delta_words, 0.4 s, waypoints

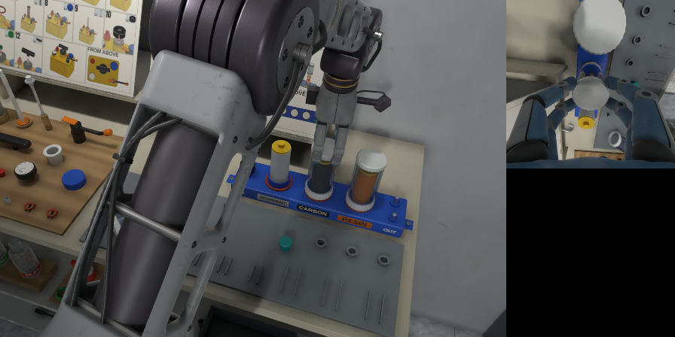R 154 585 626, 0 100 1, -18 1 -98, 39, tips 19 -27 146, 18 28 146, -18 29 147, -18 -29 147. Camera 748, 1 72 70, 100 -2 0

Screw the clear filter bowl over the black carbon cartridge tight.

R right 0 ccw 5 open 4t500498499i500503500m500503500r500498500
